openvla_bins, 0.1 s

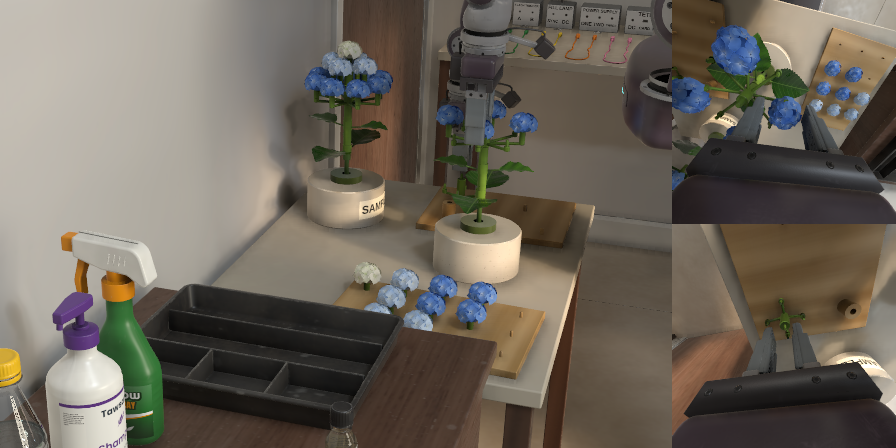R 235 -117 2041, -1 93 37, -30 34 -89, 26. L 215 -142 1656, -1 91 40, -29 38 -88, 54. Base. Camera 1446, 2 -93 -37

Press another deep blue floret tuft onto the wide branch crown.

128 128 128 128 128 128 70 128 119 125 127 128 129 146 128 128 128
